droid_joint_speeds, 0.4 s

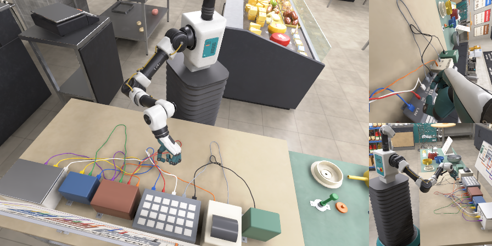R joints 14 55 108 54 -71 -49, 510 -466 147, 33 -45 -83, 63 76 -16, 8, tips 17 29 106, 18 61 107, 6 43 73, -10 40 66, -21 39 59. Torso joints 328. Base. Camera 894 -648 910, -55 36 -75, 48 88 7

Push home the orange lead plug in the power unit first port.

[-0.13, 0.31, -0.53, 0.47, 0.24, -0.43, 0.92, 0.000, 0.005, 0.002, 0.001, 0.001, 0.001, 0.000, 0.001, 0.002, 0.000, -0.002, 0.003, 0.000, 0.000, 0.003, 0.000, 0.000, 0.000, 0.000]
